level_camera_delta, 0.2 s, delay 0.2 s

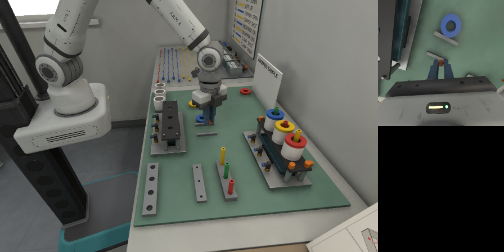R 57 411 586, 1 100 1, 82 -1 57, 12. Base. Camera 1302, -2 59 80, 100 3 0

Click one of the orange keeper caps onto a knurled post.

R424465434500500501488
